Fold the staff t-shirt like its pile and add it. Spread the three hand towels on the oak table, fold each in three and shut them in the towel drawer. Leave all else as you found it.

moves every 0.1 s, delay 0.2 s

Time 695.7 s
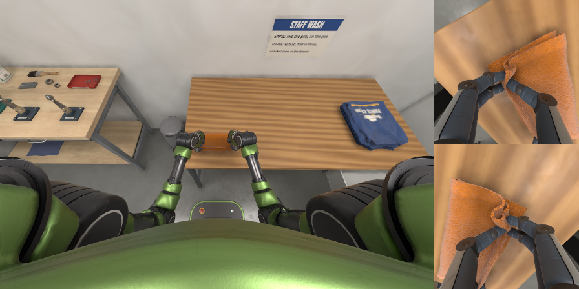C563 R522702351500600507552506415000t500492642i512507644m488507644e554654249 L471702348500600507550494587000t500507642i512491645m488490645e444654245 E500563

R501499497t500491503i500508502m500508502 L499500497t500509503i500493501m500494501
R502500497t500490503i500509502m500509502 L498500497t500511503i500492501m500494501
R502500496t500487502i500510501m500510501 L498499496t500513502i500490501m500491501
R502500496t500494501i500505500m500505500 L498499496t500507501i500495501m500495501
R502499495t500495500i500506500m500506500 L498499496t500505500i500495500m500494500
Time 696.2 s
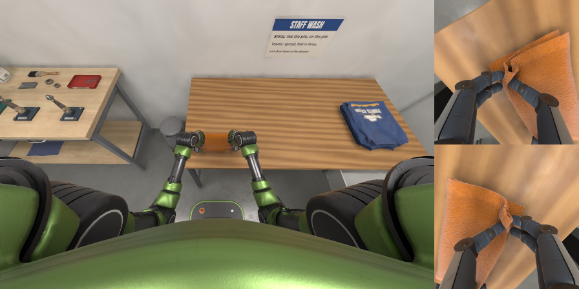C563 R523702350500600506552505415012t500485645i512514646m488514646e554654249 L471702348500600505550496587012t500515645i512486646m488485646e444654246 E500563

R502499495t500497500 L498499496t500503500i500496500m500496500
R502499495t500495500i500505500m500506500 L498499495t500504500i500495500m500495500
R503499495i500504500m500504500 L498499495i500496500
R504499492 L497499492
R505499488 L495499488
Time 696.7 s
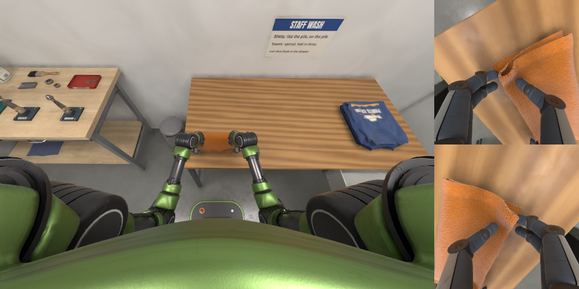C563 R524702349500600506552505415029t500476646i512522647m488523647e554654247 L470701347500600505550496587030t500524646i512477647m488477647e444654244 E500563

R507497482 L493497482
R509494478 L491494478
R509488477 L491488478
R508483480 L492483480
R505478485 L495478485
